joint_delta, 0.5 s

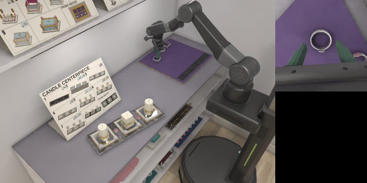R joints 7 70 51 0 59 -63, 720 -145 59, 0 0 -100, 83 -56 0, 66. Torso joints 537. Base. Camera -153 1124 1107, 47 -56 -68, -77 -64 -1

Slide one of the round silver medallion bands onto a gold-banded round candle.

R500528495500478505500 B500500500
